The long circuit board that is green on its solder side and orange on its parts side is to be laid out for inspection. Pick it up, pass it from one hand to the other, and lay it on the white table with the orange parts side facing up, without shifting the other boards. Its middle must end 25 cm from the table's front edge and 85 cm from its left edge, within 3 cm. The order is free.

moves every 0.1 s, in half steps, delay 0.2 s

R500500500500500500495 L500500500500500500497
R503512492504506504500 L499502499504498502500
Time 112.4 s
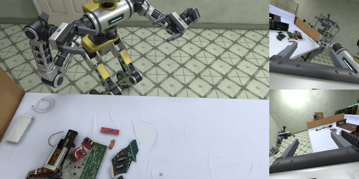C553 R458600380597507477477498403110e393667394 L531625433416507446446474580110e567672513

R505532479511514512495 L497502494511496503494
R507548466516522515500 L496504490517494504500
R508558458519528518495 L494504487520492507497
R509562454520530519500 L492506485524490508500
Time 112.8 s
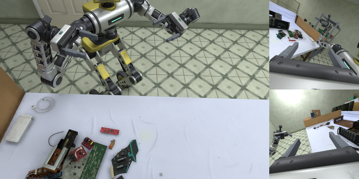C553 R459604377595514471470502404100e392667394 L531625432417509445445469577104e567672513

R509564454520532519494 L494506487525490507497
R506566454520534519500 L495506486524490508500
R506566454519534518495 L494506484525488510496
R505566452518534516500 L492506485525488510500
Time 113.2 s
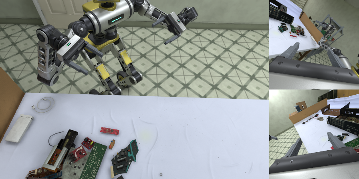C553 R461618367582533453448510415089e387667397 L529626429421514441442453566098e569669514

R503566453518536516495 L492506485524488508500
R502568452516536515500e492474497 L492506485524488508500
R502568452513536515500e499476493 L495506486524486511494
R502568452513538515500e508478488 L495506486524486511500
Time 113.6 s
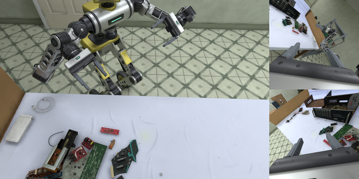C553 R462633357562550439426512434079e383662398 L528628426425520437441437550094e570666514

R501568450513538515500e523490481 L494506487522486509497
R499570449512538513500 L492506485522486509500
R501570450509538513500 L494506484522486509497
R501570450508540515500 L494504484521486511500
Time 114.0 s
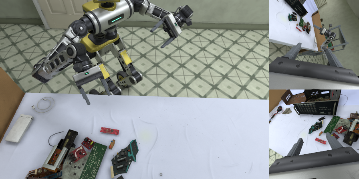C553 R462649345537562431409509460079e385658395 L526629423430526433442425532085e572662514

R499572449508540515500e552516482 L492506485522484512497
R499574449506540513500e542498483 L494506487521484511500
R497574449504540513500e539488483 L494506487521484511500
R497572449504538513500e543486482 L495506486521484511500
